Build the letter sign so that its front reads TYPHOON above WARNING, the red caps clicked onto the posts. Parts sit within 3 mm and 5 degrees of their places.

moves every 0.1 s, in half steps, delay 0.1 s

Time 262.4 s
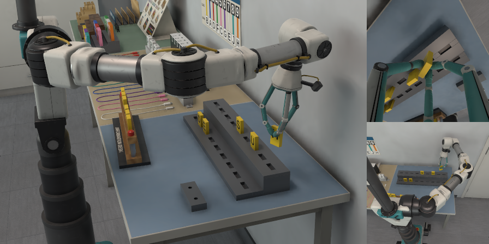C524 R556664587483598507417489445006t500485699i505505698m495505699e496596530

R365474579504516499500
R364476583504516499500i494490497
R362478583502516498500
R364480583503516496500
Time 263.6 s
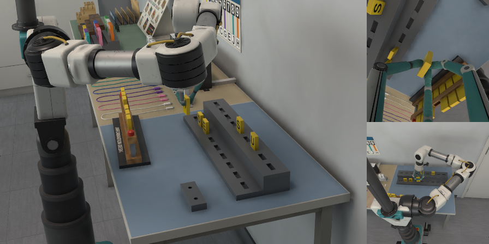C524 R491654628493599514405498468006t500484699i505503698m495503699e495589528

R364480581503516496500t500515495i497491498
R364480581502514498500
R364480581502514498500
R364484581502512498500t500516495m506488496
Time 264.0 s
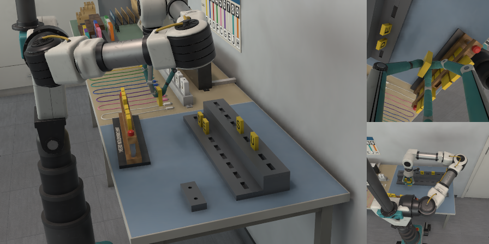C524 R469651641497599515403501476006t500484699i506503698m495503699e501584545

R367490579500510498500e509446646
R380498571500508498500
R404506556
R435512538
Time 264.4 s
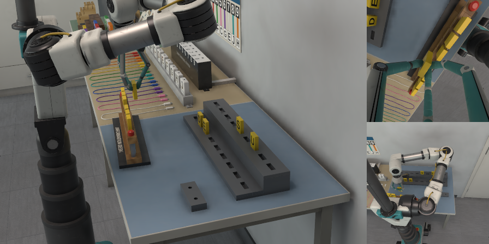C524 R449649654500599516402503482006t500484699i506503698m495503699e503575570

R463514521
R481512510
hold
hold
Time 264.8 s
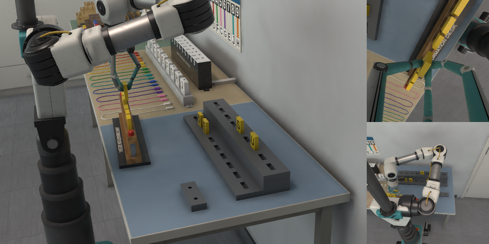C524 R443652658500599516402503483006t500484699i506503698m495503699e502573581

hold
hold
R498498502
hold
hold
R498500502
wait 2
R494510503500502500500
R491522505500504500500
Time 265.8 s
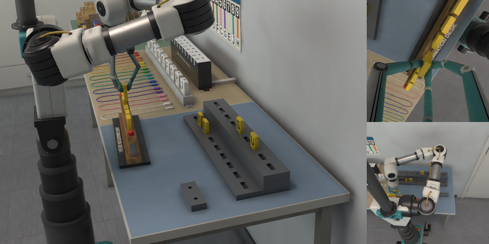C524 R443652658500599516402502483006t500484699i506503698m495503699e502574581

R491538505500506498500
R494546503
R496546501
R496542501
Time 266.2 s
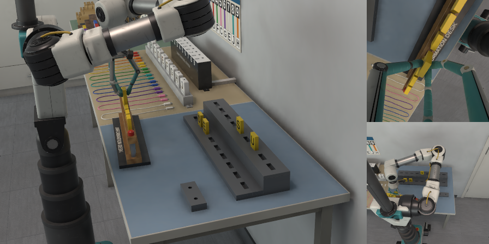C524 R442658658501599516401503485006t500484699i506503698m495503699e503577584

R498530502
R498520502
R498510502
hold
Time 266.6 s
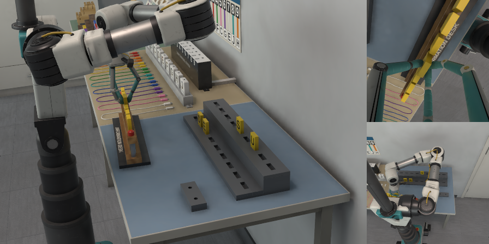C524 R442663658501599516401503486006t500484699i506503698m495503699e503579585

R498500500498500500500
hold
hold
hold
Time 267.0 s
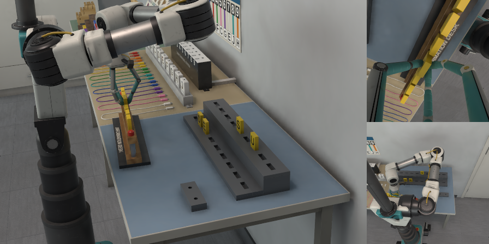C524 R442664658501599516401503486006t500484699i506503698m495503699e503579585

R496502501
R496504501
R496508501
R498510502
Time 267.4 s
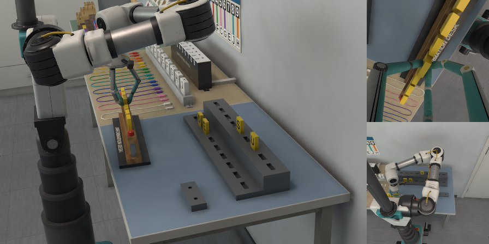C524 R442664658501599516401503486006t500484699i506503698m495503699e503580585

R498512502
R498512502
R498512502
R498512502
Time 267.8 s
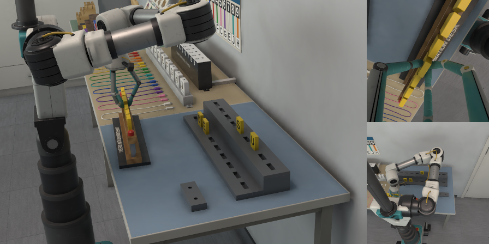C524 R442667658501599516401503486006t500484699i506503698m495503699e503581586

R498512502
R498512502
R498510502
hold
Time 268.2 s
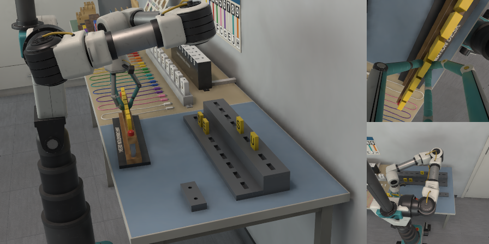C524 R442669658501599516401503486006t500484699i506503698m495503699e504582586

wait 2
R498500502t500508497i499495499m503494498
R498498502t500499500i500500501m500500501
Ri501500500m499500500
Rt500499500i502501500m498501500
Rt500499500
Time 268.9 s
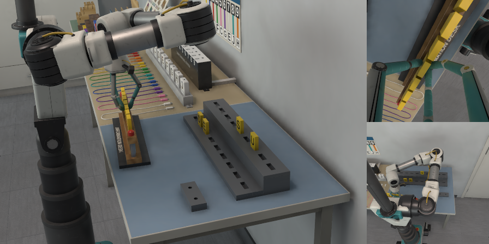C524 R442669658501599516401503486009t500481700i507504698m495504699e504582586

Rt500498500i503501500m497501500
Rt500492500i510506500m488506500
R498494502i511506501m487507500
R498476500t500497500
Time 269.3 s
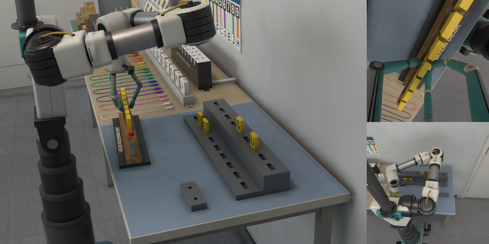C524 R442669658501599516401503486025t500475700i514508698m486508699e504582586

R498456500t500502500i504502501
R498438500t500503500
R500432498
R509432493e495460465
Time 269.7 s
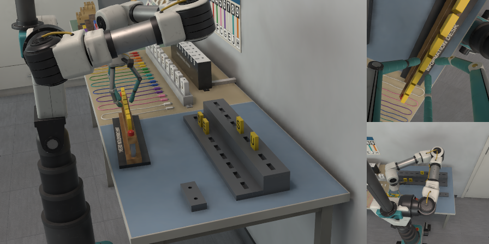C524 R442660658501599516401503485034t500476700i520511700m480512699e503578584

R520438486498500500500e498468453
R535444478496500501500
R546452470494500501500
R560458459492500501500
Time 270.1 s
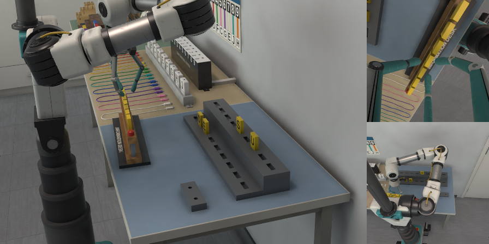C524 R446652655500599515401503486034t500476700i520511700m480512699e503574579

R571464451492500499500
R584470444490500499500
R593476438488500500500
R604482431486500500500
